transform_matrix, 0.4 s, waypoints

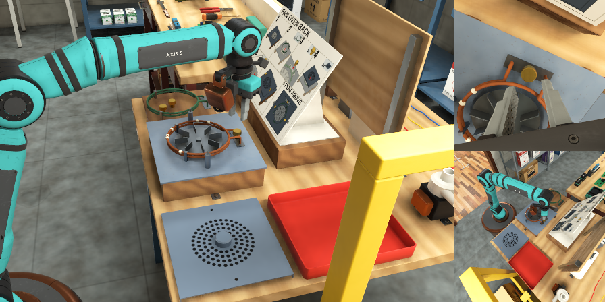R 793 -200 1006, 0 -1 -100, 16 -99 1, 32. Camera 26 -944 1649, 57 58 -59, 73 -68 3
matrix: 0.987 0.161 0.003 0.793 0.161 -0.987 -0.007 -0.200 0.002 0.008 -1.000 1.006; gripper: 0.032

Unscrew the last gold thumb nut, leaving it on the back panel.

matrix: 0.988 0.157 0.001 0.794 0.157 -0.988 -0.001 -0.200 0.000 0.001 -1.000 0.950
